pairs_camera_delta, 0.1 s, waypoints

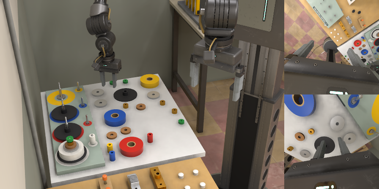R -146 -47 1824, 2 84 55, -96 -13 25, 41. L 188 -16 1067, 3 84 55, -80 -31 51, 110. Base. Camera 1041, -3 -84 -54

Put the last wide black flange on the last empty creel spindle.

R: position x=+61 y=+6 z=+52 rotation rx=-0.3 ry=-0.2 rz=+0.1 | L: position x=+0 y=+0 z=+0 | base forward=+0 left=+0 turn_left=+0.0
